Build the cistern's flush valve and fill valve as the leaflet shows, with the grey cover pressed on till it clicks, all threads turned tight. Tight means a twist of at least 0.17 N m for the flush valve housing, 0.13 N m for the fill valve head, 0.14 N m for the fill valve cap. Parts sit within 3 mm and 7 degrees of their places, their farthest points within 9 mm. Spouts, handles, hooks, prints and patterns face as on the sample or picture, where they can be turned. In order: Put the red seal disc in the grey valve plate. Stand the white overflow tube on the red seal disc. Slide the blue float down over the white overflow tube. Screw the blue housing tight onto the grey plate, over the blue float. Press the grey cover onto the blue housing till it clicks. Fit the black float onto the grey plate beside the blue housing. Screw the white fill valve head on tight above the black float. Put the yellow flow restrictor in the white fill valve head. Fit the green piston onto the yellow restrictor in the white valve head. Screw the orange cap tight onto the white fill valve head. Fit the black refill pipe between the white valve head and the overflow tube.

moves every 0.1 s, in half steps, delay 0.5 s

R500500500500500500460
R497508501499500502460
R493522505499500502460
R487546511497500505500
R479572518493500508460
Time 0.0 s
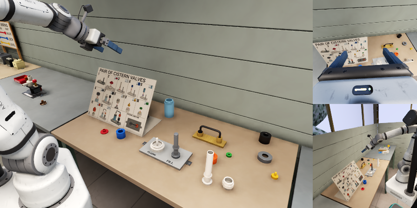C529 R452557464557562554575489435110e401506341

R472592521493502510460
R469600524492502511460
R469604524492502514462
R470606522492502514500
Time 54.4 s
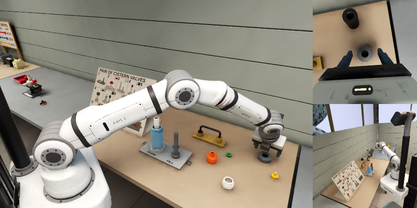C529 R614662426530589535577500436078e514568391

R498514499
hold
hold
R500498500500500500476
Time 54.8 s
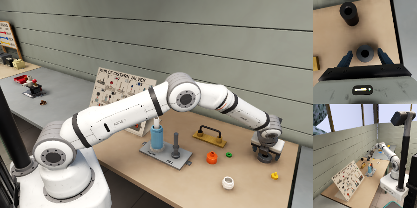C529 R613668426529589536576500436078e515571391

hold
hold
hold
hold
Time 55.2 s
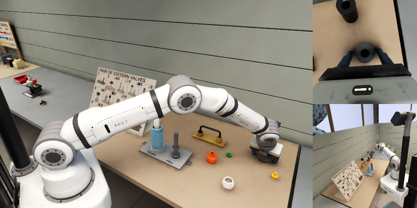C529 R613671425529589535577500436078e516572391

hold
hold
hold
R500486500
R496472500
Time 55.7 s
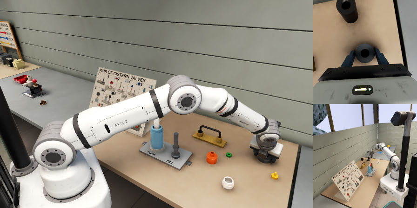C529 R613671425529589535577500436057e516572391

R474456504500496500500
R449450509500492500500
R423444513500490500500
R407442515500488500500
R400444516499488502500
R397446517499488502500
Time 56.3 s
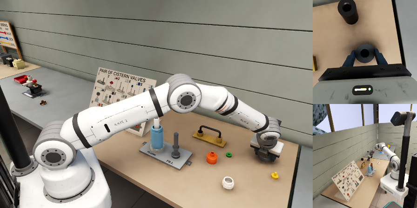C529 R612667425530589536577500436057e514567391

R395450519501488503500
R395450519501488503500
R395450517499488502500
R395452519500488500500
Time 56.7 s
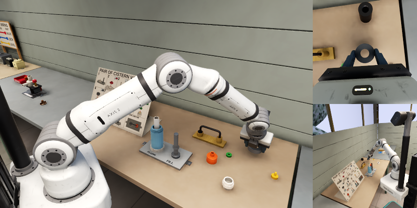C529 R596655428527588538581500442057e503547391

R395452519500488500500
R395452519499488502500
R395452517499488502500
R395452519501488503500
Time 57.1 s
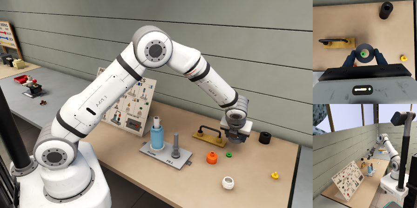C529 R574644432524589540586500449057e489530392

R395452519502488501500
R395454519500486500500
R393456518499486502500
R393460518499488502500
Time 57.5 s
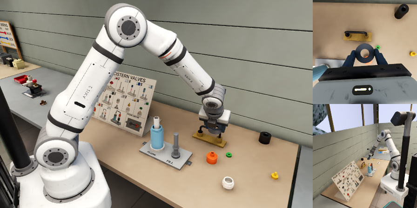C529 R552634436520589541590500456057e472517391

R390464519499488502500
R390468519500486500500
R395482519500484500500
R404498516501484503500
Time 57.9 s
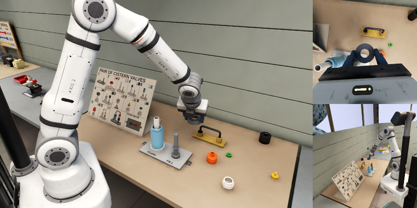C529 R530624439517589543593500464057e453509388

R436516512501488503500
R469524507
R490520502500496500500
R497508501500498500500
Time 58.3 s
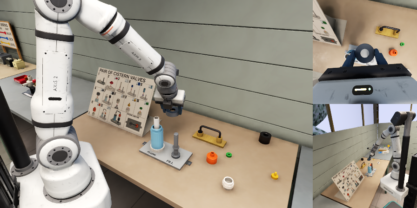C529 R507617443513589544596500473057e435504383

hold
hold
R503508499
R503514499
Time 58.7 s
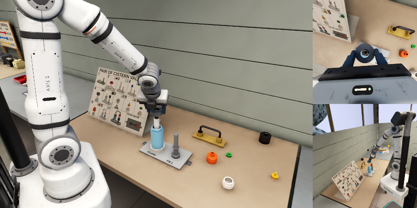C529 R495620445509589545598501479057e433503382

R502518501
R502518501
R500524500
R500532500
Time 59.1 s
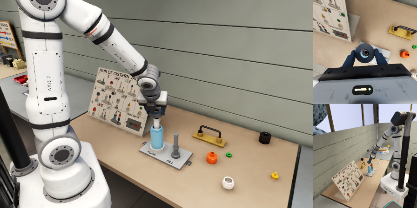C529 R495621445509589545598500480057e434504383

R500546500
R500556500
R500550500
R500536500
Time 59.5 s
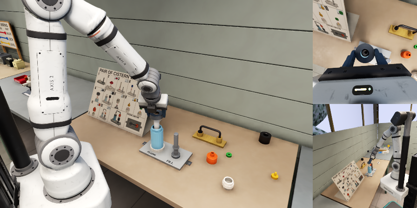C529 R495625445509589545598500480057e437504385

R498524499
R498518499
R500510500
R500504500
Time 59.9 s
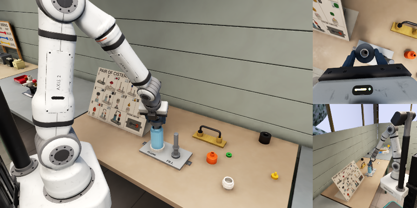C529 R495635445509589545598501480057e445507390

hold
hold
R500500500500500500490
hold
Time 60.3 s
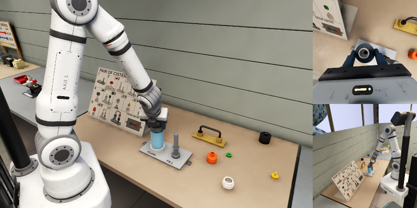C529 R495640445509589545598501480057e449508392

hold
hold
R500502500
R500504500
R502506501
